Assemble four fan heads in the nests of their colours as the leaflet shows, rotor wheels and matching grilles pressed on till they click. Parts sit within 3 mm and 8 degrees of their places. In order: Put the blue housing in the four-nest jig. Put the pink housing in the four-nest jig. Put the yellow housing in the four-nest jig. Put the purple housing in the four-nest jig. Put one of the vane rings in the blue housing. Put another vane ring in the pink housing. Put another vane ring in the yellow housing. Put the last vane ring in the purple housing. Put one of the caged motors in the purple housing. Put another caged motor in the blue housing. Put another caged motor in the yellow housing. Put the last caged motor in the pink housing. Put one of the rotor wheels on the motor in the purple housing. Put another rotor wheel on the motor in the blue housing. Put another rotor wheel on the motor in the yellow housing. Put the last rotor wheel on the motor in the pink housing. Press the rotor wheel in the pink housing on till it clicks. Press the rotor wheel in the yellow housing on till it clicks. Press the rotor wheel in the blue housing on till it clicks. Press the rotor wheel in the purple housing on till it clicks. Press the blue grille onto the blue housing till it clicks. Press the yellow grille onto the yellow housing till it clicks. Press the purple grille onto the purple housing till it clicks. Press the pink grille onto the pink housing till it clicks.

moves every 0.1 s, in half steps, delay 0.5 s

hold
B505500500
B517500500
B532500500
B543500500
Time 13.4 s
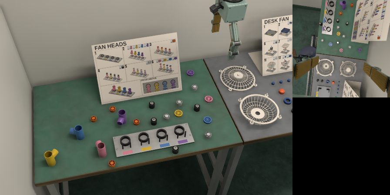C548 R579744544500600500478500598176e630586467

B545500500
B537500500
B523500500
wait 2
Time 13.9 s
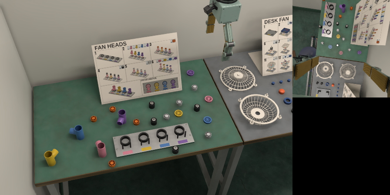C548 R568744542499600500478500598176e618586464

hold
hold
hold
hold
R487502496500502500460
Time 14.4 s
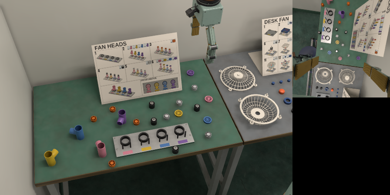C548 R557744539501600500478500598176e607586462

R470502489500508500460
R442506479500530500460
R420508470500554500460
R409510466500564500460
R409510464500566500460
R411510466500566502460
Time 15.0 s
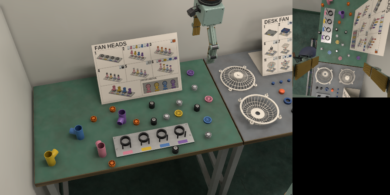C548 R556745539500600500480500598173e606587461

R409512466500566502460
R409512466501566504460
R407512466501566504460
R409514466499566504473
R407516465499566504500
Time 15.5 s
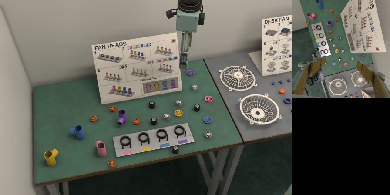C548 R534747530501600500532499595120e592591459

R407518465501568504500
R407518466500568502500
R409518466500568502500
R407520466501568504500
R407522463501568504500
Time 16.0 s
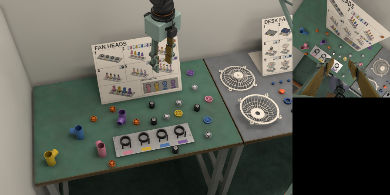C548 R509750521501600500582499557057e577598456

R405522465501568504500
R405524467501568504500
R405526465501570506500
R403530465501570506500
R403534465501570504500
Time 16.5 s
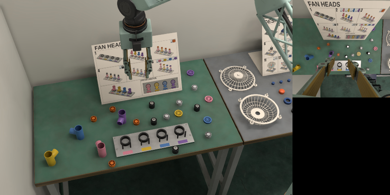C548 R484755511502600500600498494057e561608453

R403540465501570504500
R403544463501572504500
R401550464501572506500
R401560464501572506500
R408576468501558504500
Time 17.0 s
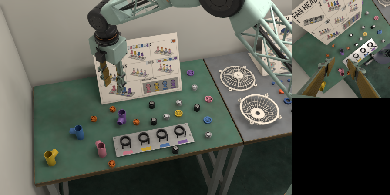C548 R458762502502600500575499434057e544623450

R418590471501538504500
R438600480501520506500
R462598488
R481584495
R494570499
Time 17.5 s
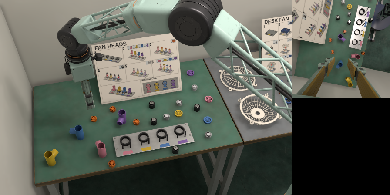C548 R431776492502600499517499401057e525646446

R500548502
R500528502
R500514502
R500506502
hold
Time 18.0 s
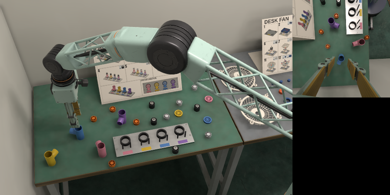C548 R419800487502600499504499400057e516665446

R500500500
hold
hold
R500512498
R500524498
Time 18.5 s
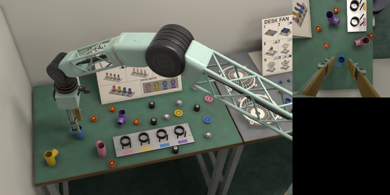C548 R419806487500600500504500400057e515666447

R500532498
R500530500
R500522500
R500516500
hold
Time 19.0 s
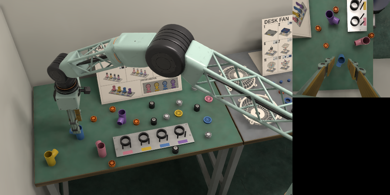C548 R419808487500600500504500400057e515668447

R500502500
hold
hold
R500500500502500500470
hold
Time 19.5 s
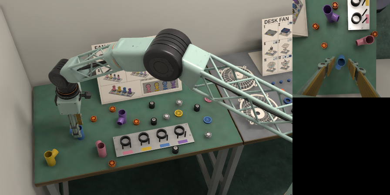C548 R419814487500600500504500400057e514671447

hold
hold
hold
hold
R502494500
R504482499
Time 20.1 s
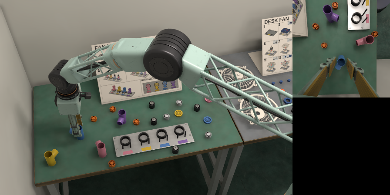C548 R419814487500600501504501400034e514671447

R524468500500490500500
R555460501500472500500
R583458501498452498500
R601464500498438498500
R611474500499430496500
R615478499499426494500
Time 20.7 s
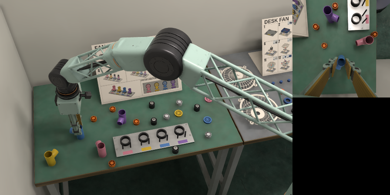C548 R420811487500600501505501400033e515666446

R614480502499426492500
R611486500499428492500
R611488500499428492500
R609490500499428494500
R609490500499430494500
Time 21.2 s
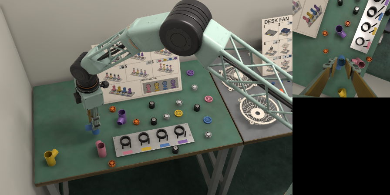C548 R445803487497600502555503417033e530639448

R609492500499430494500
R609494500499428494500
R608496501499430494500
R601500500499434494500
R589504502499444494500
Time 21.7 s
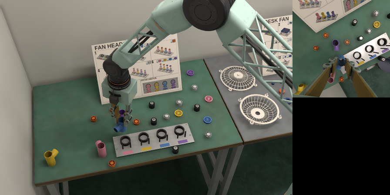C548 R475799487497600501596503471033e545622450

R573510500499466494500
R553514501499484494500
R528516499499494496500
R510518500
R502516502
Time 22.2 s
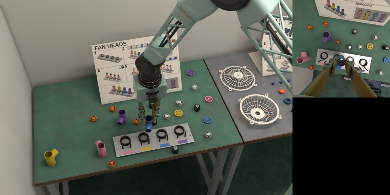C548 R504798487498600500594502535033e557611454

R500514502
R498510500
R498508500
R500504500
hold
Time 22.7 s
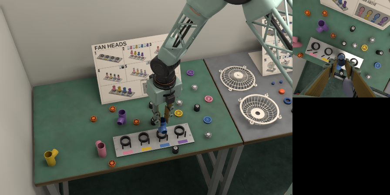C548 R514802487500600500589500546033e558612456

hold
R500502500
R500504500
R500508498
R500510498500502500500
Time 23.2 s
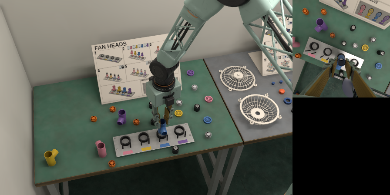C548 R514804487500600500589500546033e557614457

R500510498
R500510500
R500510500
R500510500
R500510500
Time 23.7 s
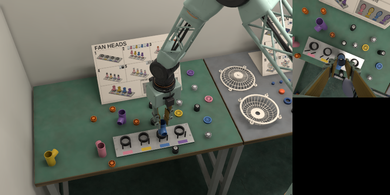C548 R514806487500600500589500545033e556615457

R500510500
R500510500
R502510500
R500508500
R500506500
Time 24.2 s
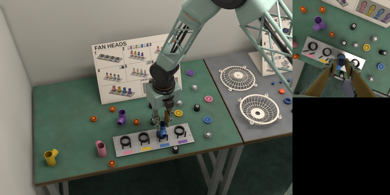C548 R514808487500600500589500545033e555617458

R500504500
hold
hold
R500502500500500500524
hold
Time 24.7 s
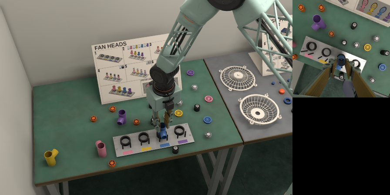C548 R514811487500600500589500545033e554618459

hold
hold
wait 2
R500494500
R500482500
R496468499500496500500
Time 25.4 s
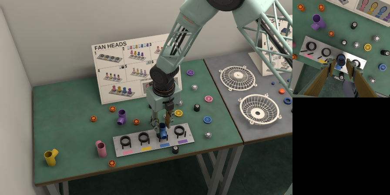C548 R514811487500600500589500545057e553619459

R483448495500486500500
R468440489500468500500
R453448483500442500500
R442468479500422498500
R436482478500412498500
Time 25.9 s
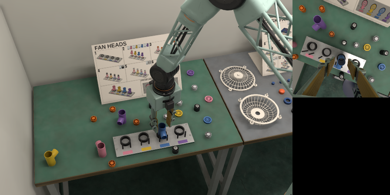C548 R514807487499600500589500546058e555616458

R435490476500412500500
R438496478500414500500
R438498478498414502500
R438500478498412502500
R438502478498412502500
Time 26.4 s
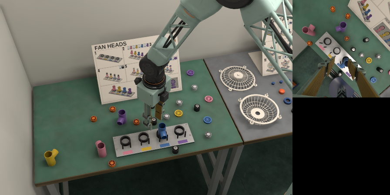C548 R501796482500600500550500587058e554611449

R437504476500414502500
R438506478500414502500
R438508478498414502500
R438508480498414502500
R438510478499414504500
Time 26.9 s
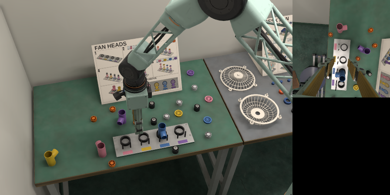C548 R484795476501600500469501595058e546616444

R437512476501414504500
R438512478501414504500
R442514479500418502500
R446516482498426502500
R455516483498440502500
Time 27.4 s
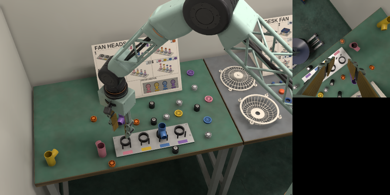C548 R467797470501600499409502541058e537624439

R459520486501462504500
R468522489501482504500
R481522493
R491514497
R500508498
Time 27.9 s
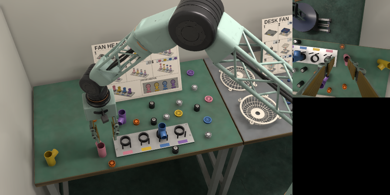C548 R451801465502600500405502470058e529633435

hold
R500502500
hold
hold
hold
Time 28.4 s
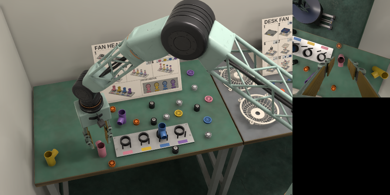C548 R447805463501600500407501462058e525638434

R500510502
R500522502
R500532502
R500530502
R500522500
R500514500
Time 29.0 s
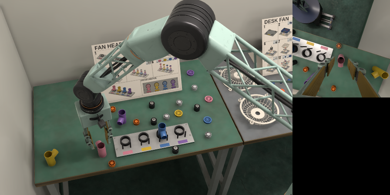C548 R447806463500600500407500462058e525638435

R500508500
hold
hold
hold
R500500500500498500469
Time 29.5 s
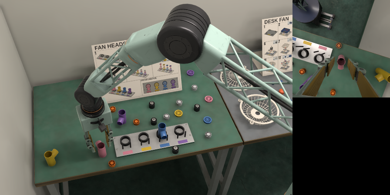C548 R447813464500600500407500462058e523643436

hold
R500500500500500500500
hold
hold
hold
hold
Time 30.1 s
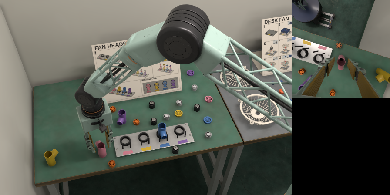C548 R447813464500600500408500462058e523643436

hold
hold
hold
R500492500500500500504
R502478500
R507466503500514500500
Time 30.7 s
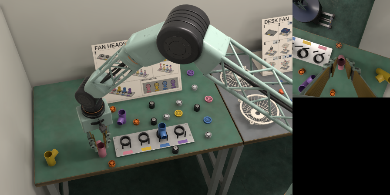C548 R447813464500600500408500462034e523643436

R511460506500540500500
R516462510500562500500
R520470511498574498500
R520480513498580498500
R520484513500582498500
R520486511500582498500
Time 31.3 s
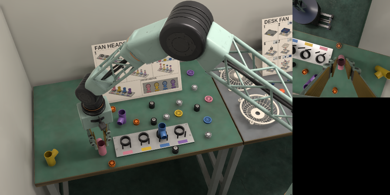C548 R448807464499600500403500475034e526638435

R520488511500582498500
R520488511500582498500
R520490511500584500500
R520492511500582500500
R520494513500582498500
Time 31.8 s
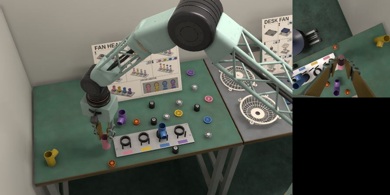C548 R453801467500600500413500548034e530632437

R520494513500582498500
R520494511500582498500
R520494509500580498500
R520494511500580498500
R520496511500582498500
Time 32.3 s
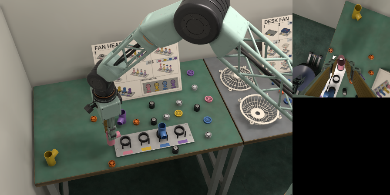C548 R459799470499600500473500596034e534628439

R520498511500584500500
R520502511502582500500
R520502513502582498500
R518502511500578498500
R518506509500570500500
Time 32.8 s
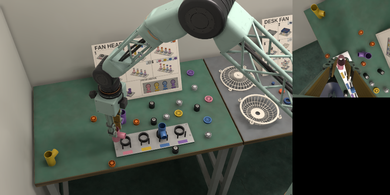C548 R464797473500600500549500587034e537625441

R517516507500550500500
R515524508500530500500
R509526507500516500500
R505522503
R502512502
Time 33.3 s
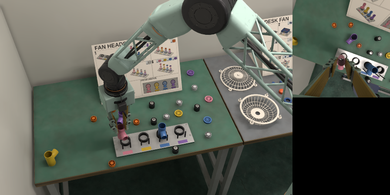C548 R470798477500600500595500530034e539624443

R500504500
hold
hold
hold
R500504500
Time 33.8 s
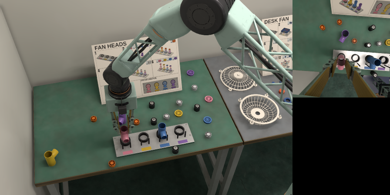C548 R472804478500600500599500515034e538627445

R500508500
R500510500
R500510500
R500510500
R500510500
R500510500
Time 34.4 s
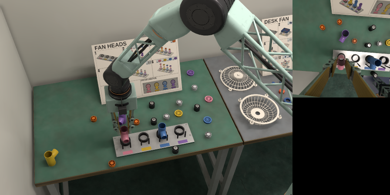C548 R472804478500600500599500516034e537627445

R500510500
R500512500
R500510500
R500510500
R500508500
